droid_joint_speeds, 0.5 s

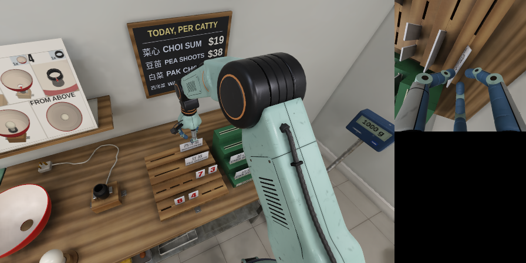R joints -14 37 83 -2 53 4, 545 135 943, -1 -1 -100, 98 20 -1, 23, tips 0 -20 146, 17 10 146, -17 10 146. Torso joints 285. Base. Head -10 48. Camera 49 196 1535, 66 -12 -74, -18 -98 0

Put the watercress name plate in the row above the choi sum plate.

[0.00, 0.06, 0.04, 0.00, -0.10, 0.02, 0.91, 0.000, 0.011, 0.000, -0.010, -0.007, 0.000, 0.011, -0.006, 0.000, 0.000, 0.000, 0.000, 0.000, 0.00, 0.00]
